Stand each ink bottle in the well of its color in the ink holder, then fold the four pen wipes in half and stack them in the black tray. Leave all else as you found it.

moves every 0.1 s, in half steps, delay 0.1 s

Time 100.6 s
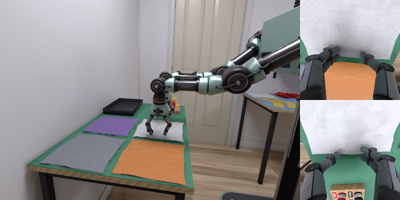C514 R521585490500600500402500520050t500466645i512533646m488533646e601521490 L511589439501600500598499481050t500534646i512467647m488467647e584518409

R503516500 L504504498
R503510500 L504502498
R503504500 L503500500
hold
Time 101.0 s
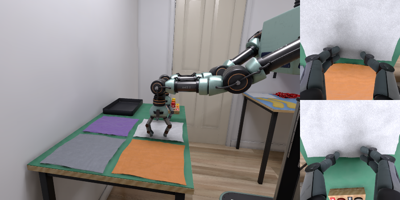C514 R521590490500600499402500519050t500466645i512533646m488533646e601520490 L511591439501600500598499481050t500534646i512467647m488467647e584518409

hold
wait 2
L504496498
R504498501 L505494497
L507494498
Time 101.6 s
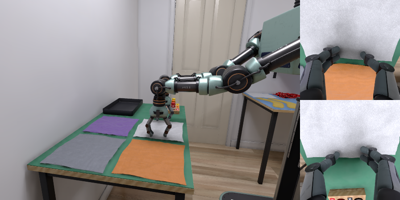C514 R521590490500600499402500519050t500466645i512533646m488533646e601520490 L511591439501600500598499481050t500534646i512467647m488467647e584517409

hold
hold
hold
R503500500 L501500498500500503500
R503504500503500500500 L501504498
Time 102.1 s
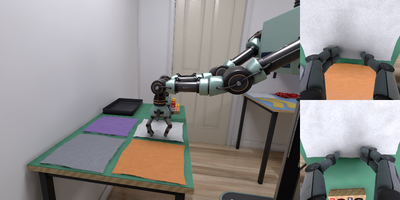C514 R521591490500600499402500519050t500466645i512533646m488533646e601520490 L512590438501600500598499481050t500534646i512467647m488467647e585518409

R503508500 L503508500
R503508500 L500508500
R503508500 L500508500
R503506500 L501506498
